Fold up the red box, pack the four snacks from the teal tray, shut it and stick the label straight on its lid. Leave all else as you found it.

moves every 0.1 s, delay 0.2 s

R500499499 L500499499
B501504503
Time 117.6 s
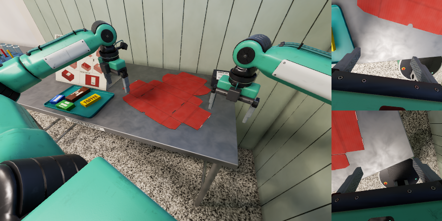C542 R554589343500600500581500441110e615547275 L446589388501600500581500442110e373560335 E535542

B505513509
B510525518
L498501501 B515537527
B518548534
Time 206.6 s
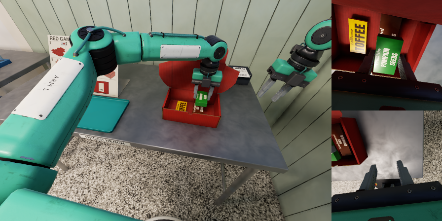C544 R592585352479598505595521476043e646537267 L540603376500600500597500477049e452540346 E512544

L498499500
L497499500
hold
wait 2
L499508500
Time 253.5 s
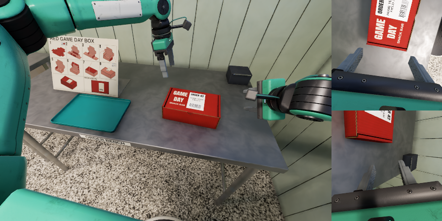C544 R571584348494564576495423564050e652541256 L503575388520598495473500404100e415522338 E512544

hold
hold
hold
hold
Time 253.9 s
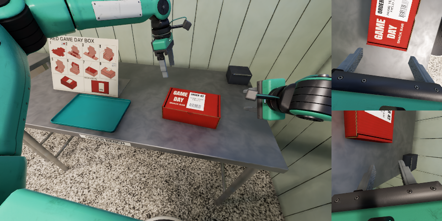C544 R571584348494564577495423564050e652541256 L503575388520598495473500404100e415522338 E512544

done
